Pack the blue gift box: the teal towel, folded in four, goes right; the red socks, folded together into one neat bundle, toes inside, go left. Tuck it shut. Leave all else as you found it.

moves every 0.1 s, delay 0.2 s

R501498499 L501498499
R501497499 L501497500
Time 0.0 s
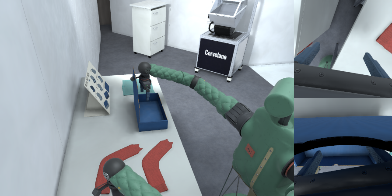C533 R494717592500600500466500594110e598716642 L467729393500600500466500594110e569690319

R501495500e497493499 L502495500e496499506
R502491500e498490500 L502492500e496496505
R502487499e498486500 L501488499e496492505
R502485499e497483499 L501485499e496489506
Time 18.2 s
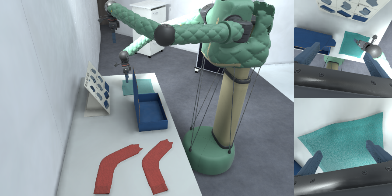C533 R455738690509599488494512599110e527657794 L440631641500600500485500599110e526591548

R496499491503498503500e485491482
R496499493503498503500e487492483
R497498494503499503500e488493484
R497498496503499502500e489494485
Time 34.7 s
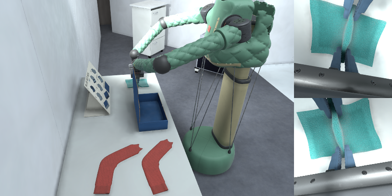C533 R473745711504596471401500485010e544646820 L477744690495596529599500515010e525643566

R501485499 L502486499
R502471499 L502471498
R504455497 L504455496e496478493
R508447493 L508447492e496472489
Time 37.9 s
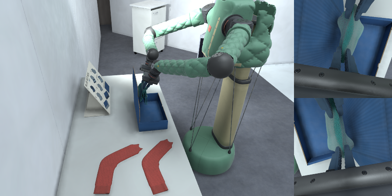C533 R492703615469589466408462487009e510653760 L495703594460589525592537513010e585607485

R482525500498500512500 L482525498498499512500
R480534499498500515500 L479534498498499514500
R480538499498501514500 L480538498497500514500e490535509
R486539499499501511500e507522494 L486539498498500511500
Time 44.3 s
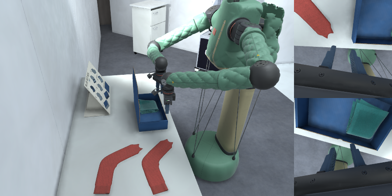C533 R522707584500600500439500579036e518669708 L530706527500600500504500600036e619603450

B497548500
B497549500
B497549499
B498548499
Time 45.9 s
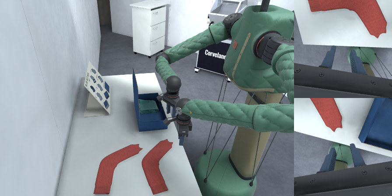C533 R534707520500600500439500579036e531669646 L542706463500600500505500600036e630603386

hold
R494503498500508502500 L487502497500500501500
R485508494501517504500 L471508490500500502500
R476513490501526505500 L455514484500500503500
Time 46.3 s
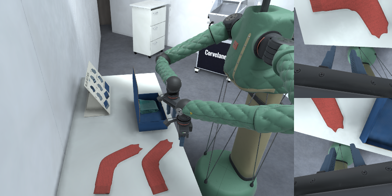C533 R533707520499600500443499582036e532670644 L540707462499600500505500600036e629603386

R470515488501532506500 L446516481500500504500e464503512
R467517487501535507500 L440517480500500505500e460504515
R468517489501535508500 L440516481500499506500e461507516
R469517490501535508500 L440516481500499506500e460511518
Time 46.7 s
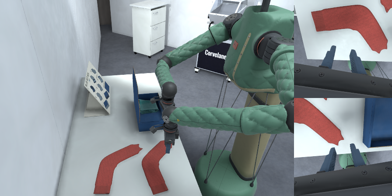C533 R521714514492600504484494598036e534674637 L518714454495600501505500600036e616605390

R469515490500535508500 L441515481499500505500e459512520
R469516489500535508500 L440515481499500505500e457515523
R469517489501536508500 L439517481500500506500e457518525
R469516489501536508500 L439517480500500506500e458520527
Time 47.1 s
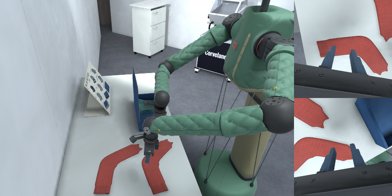C533 R509721510486598511529494595036e536678630 L495721446489599500504500600036e605607395

R469517489501534507500 L441517480500500505500e458523530
R470517489501530507500 L441515481500500505500e455528534
R470516489501525506500 L440515481499499504500e453531540
R472515490500514504500 L446515483499499503500e457533542
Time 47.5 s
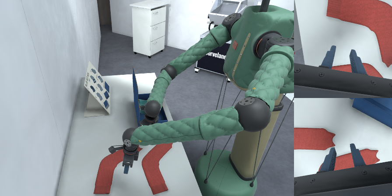C533 R493730504484596522576498564036e541681613 L465730436482598501504499600036e585616408

R474512490 L452512486e458534545
R481509493 L464509489e464531542
R487506495 L474505492e470527538
R494502498 L487501495
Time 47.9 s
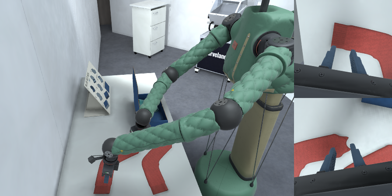C533 R482737500484596525584500554036e542679603 L444737429480598501503500600036e571626422

hold
R501498501 L501497501
hold
R501501501 L501500502
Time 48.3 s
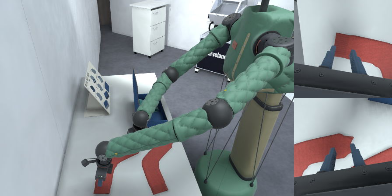C533 R481738499484596524584500555036e542678602 L441738428479598501503500600036e568628425

R500515500 L501514502
R500529500 L502528501
R501531500 L503531501
R502524500 L502523500
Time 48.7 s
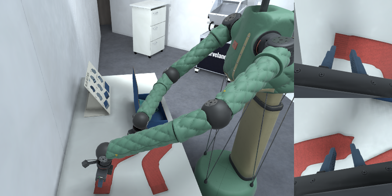C533 R480744499484596525584500554036e544680600 L440745428479598501503500600036e567633428

R502515501 L502514502
R501508502500500500488e502497487 L502507501500500500488
R501503502e500495487 L502502501e488514521
R501501501500500500490 L502501501499500500490e488512520
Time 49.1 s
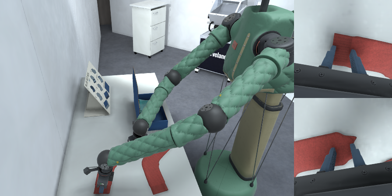C533 R481753498484596525584500555036e546682598 L441753428479598501503500600036e566638431

R501502501500500500490 L501502501499500500490
R501502501500500500490 L501502501500500500490
R501502501500500499490 L501501501500500500490
R500501501500500499493 L501501502500500500491
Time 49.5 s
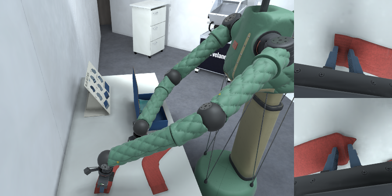C533 R481753498483596525584501555015e546681598 L441753428479598500503500600019e565638432

R500500502500500500493 L501500502500500500492
R501500502500500500493 L502499502500500500492
R501499502 L502498502500500500495
R501497502500500500495 L502496502
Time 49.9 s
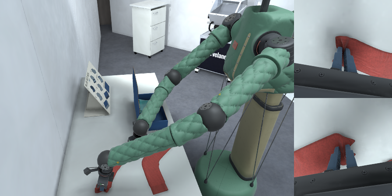C533 R480753498484596525584500555006e546681598 L441753428479598501503500600007e565638432

R501490502500498500500 L502487501500498500500
R502482502500496500500 L503475501500497500500
R503472502500495500500 L508461502499495500500
R505466504500494500500 L515454503499493500500e506475486
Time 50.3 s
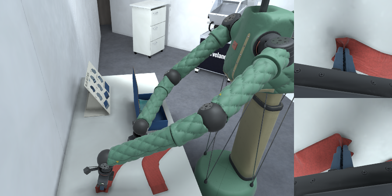C533 R480750498483596524582500557003e545681600 L441749428479598500501500600003e567635429

R509464507500493500500 L526457504500493500500e515474479
R514469511500493500500 L536467506500493500500e519479477
R518475514500493500500 L543480507500493500500e523485477
R521480517500493499500 L546488508500492500500e523489479
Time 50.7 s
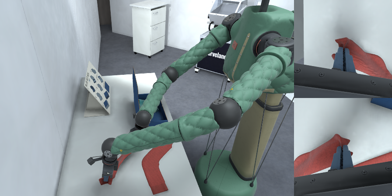C533 R484736501480596522576501565003e541679608 L451733429479598497491501600003e576620416

R524485519500492499500e497502521 L549493508501492499500e524493480
R526489520500493499500e498502521 L549493509501493499500e524495482
R525492520500493500500 L547494508500493499500e523497484
R523495517500494500500 L540495507500494500500e518498488
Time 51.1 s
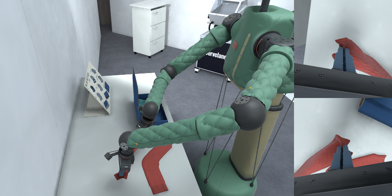C533 R494729508478596519568501573003e539681620 L471729432479598496480500598003e590612404

R518495514501496500500 L532497505500495500500
R512496509501497500500 L523497504500497499500
R506498505 L513498503
R503499503 L505499502500499500500
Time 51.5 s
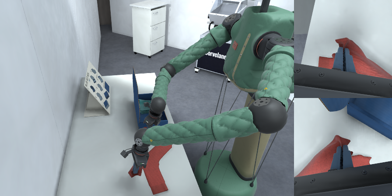C533 R501728514477595518563500578003e540683627 L485728434480598494473500596003e600610398

hold
hold
hold
hold
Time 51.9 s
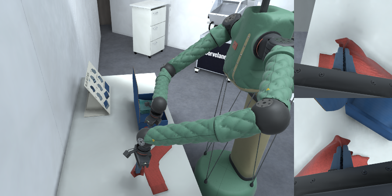C533 R502728514477596519563500578003e540683628 L486728434480598494472500596003e600610398

L501497500
L501497500
hold
hold
hold
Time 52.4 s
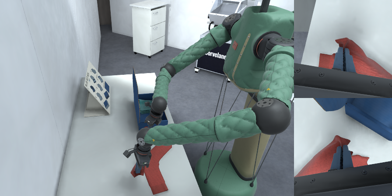C533 R502728514477595519563500578003e540683628 L486728434480598494472500596003e601610398

R502500501 L502499501
R508506500 L508505500
R515514498 L516514498
R524522496e511511493 L525522496
R530527495e513514492 L530526495
R534528495e515516492 L534527494
